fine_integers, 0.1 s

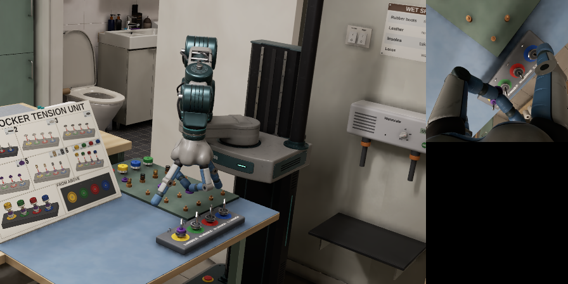R 581 190 103, -1 -1 -100, 18 98 -1, 2, tips 0 -10 128, 107 0 151, 0 11 128, -114 0 147. Base. Camera 1753 1059 722, -78 -54 -31, -59 80 9
58083,18973,10263,-2792,-31227,103,190,0,-1020,12757,10695,0,15107,0,1070,12760,-11405,0,14666,0,0,0

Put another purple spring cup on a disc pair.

59463,22131,9316,-3815,-31216,-12,0,0,-835,12599,10686,0,15115,0,783,12508,-11388,0,14577,2,0,-4
